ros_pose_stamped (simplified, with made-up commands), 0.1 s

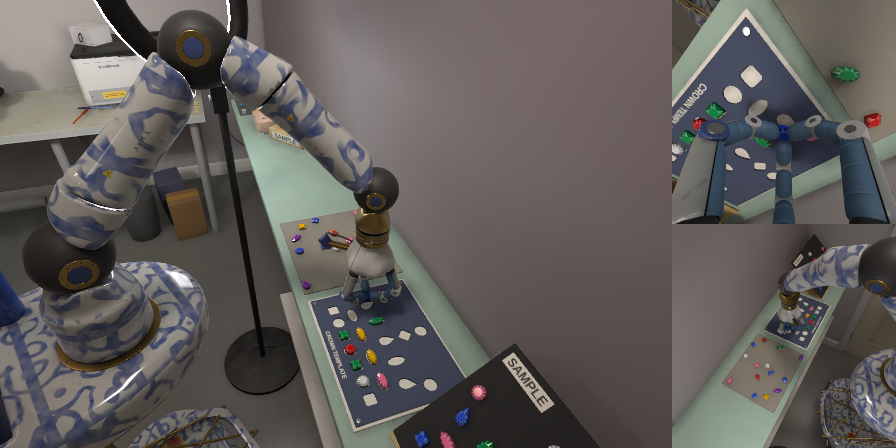R 464 -218 872, -1 0 -100, 100 -8 -1, 13, tips 0 -15 132, 12 7 132, -12 7 132. Base. Camera 43 -568 1467, 55 58 -60, 73 -68 1
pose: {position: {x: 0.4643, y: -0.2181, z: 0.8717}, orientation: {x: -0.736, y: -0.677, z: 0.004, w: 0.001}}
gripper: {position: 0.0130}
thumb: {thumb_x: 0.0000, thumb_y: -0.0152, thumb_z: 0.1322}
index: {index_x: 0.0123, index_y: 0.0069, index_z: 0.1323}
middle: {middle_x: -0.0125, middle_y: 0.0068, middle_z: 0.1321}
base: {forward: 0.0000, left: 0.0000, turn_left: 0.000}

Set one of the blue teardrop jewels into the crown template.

pose: {position: {x: 0.4641, y: -0.2167, z: 0.8684}, orientation: {x: -0.736, y: -0.677, z: 0.004, w: 0.001}}
gripper: {position: 0.0000}
thumb: {thumb_x: 0.0000, thumb_y: -0.0121, thumb_z: 0.1302}
index: {index_x: 0.0092, index_y: 0.0041, index_z: 0.1302}
middle: {middle_x: -0.0094, middle_y: 0.0041, middle_z: 0.1299}
base: {forward: 0.0001, left: 0.0000, turn_left: 0.000}
